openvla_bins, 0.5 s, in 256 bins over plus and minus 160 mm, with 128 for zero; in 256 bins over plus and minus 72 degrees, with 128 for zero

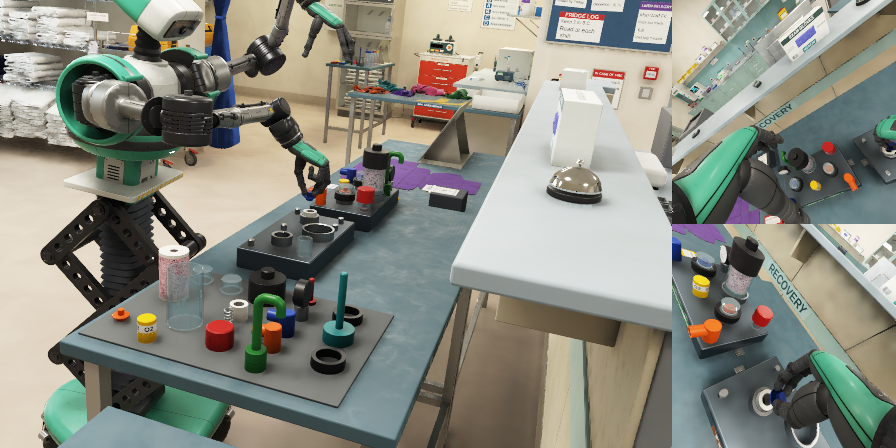R -65 -84 1591, -9 94 33, 98 2 20, 9, tips 14 34 124, 24 58 126, 6 57 125, -10 43 58, -22 41 52. L -25 -454 1701, -8 94 33, -97 -15 18, 96, tips 15 12 123, 21 -106 124, 4 -106 125, -13 -107 122, -28 -104 102. Base. Camera 575, 8 -94 -33

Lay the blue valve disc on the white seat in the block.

127 139 132 128 128 128 0 128 128 128 128 128 128 128 128 128 128 128 128 128 128 128 128 128 128 128 128 128 255 128 128 128 128 128 128 128 128 128 128 128 128 128 128 128 128 128 128
